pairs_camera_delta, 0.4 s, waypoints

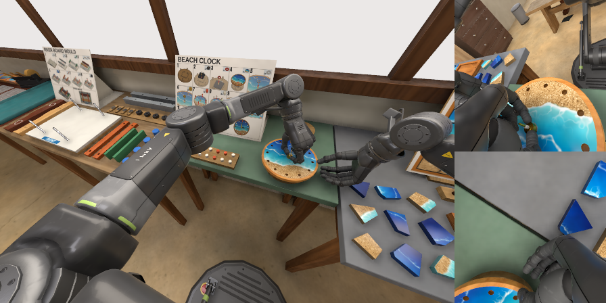R 314 46 498, -71 12 70, 56 70 44, 21, tips 15 29 124, 21 65 126, 4 65 126, -12 65 122, -27 67 109. L 215 21 528, 7 66 75, -39 -67 63, 4, tips 18 -33 106, 18 -59 108, 6 -45 63, -10 -43 57, -22 -42 51. Base. Camera 1252, -7 -65 -75

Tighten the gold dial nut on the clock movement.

R: position x=-22 y=-5 z=+7 rotation rx=+0.0 ry=-0.1 rz=+0.1 grip=+1 thumb thumb_x=+0 thumb_y=+0 thumb_z=+0 index index_x=+0 index_y=+0 index_z=+0 middle middle_x=+0 middle_y=+0 middle_z=+0 ring ring_x=+0 ring_y=+0 ring_z=+0 little little_x=+0 little_y=+0 little_z=+0 | L: position x=+0 y=+1 z=+0 rotation rx=+0.4 ry=-0.2 rz=-0.1 grip=-4 thumb thumb_x=+3 thumb_y=-19 thumb_z=-10 index index_x=+4 index_y=+18 index_z=-11 middle middle_x=+0 middle_y=+0 middle_z=+0 ring ring_x=+0 ring_y=+0 ring_z=-1 little little_x=+1 little_y=+2 little_z=+1 | base forward=-1 left=+0 turn_left=+0.0
